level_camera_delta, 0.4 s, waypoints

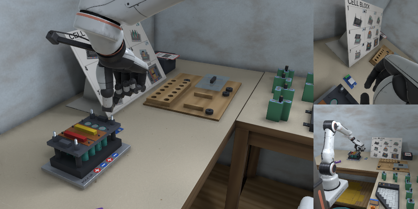R -113 353 706, -7 100 1, 24 1 97, 3, tips 24 49 155, 26 85 157, 9 62 104, -14 58 92, -31 57 82. Base. Camera 469, 0 44 90, 100 0 0

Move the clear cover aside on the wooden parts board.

R601505620501455494499t500500500i500500500m500500501r500499501l501499502 B500500500
